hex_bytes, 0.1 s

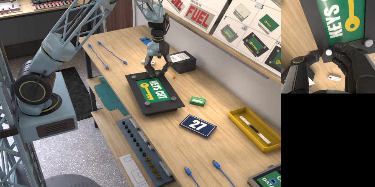R 77 788 1333, 0 100 0, -100 0 3, 31, tips 0 -28 176, 30 26 178, 0 26 178, -30 26 178. Camera 869, -1 57 82, 100 2 0

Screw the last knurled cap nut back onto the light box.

7FA8037FE7FF8015FEDCC8008008008008008008008008008007F3800
